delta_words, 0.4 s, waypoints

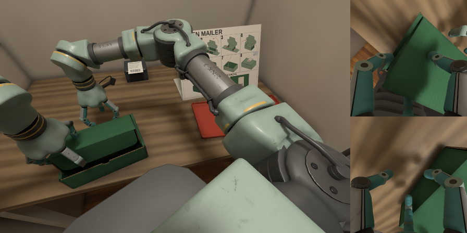R -279 437 382, -1 100 0, 42 0 -91, 73, tips 0 -45 147, 39 22 147, -39 22 146. L -303 387 201, -10 98 15, -3 -16 99, 82, tips 0 53 146, 37 -21 146, -43 -27 146. Base. Head -36 49. Camera 1303, 0 75 66, 100 0 0

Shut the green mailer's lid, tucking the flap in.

R left 1 down 1 away 1 open 1t500500500i500500500m501500500 L right 1 down 9 near 5 tipnear 1 close 10t500494500i495503499m505505500 B499500500 E501500
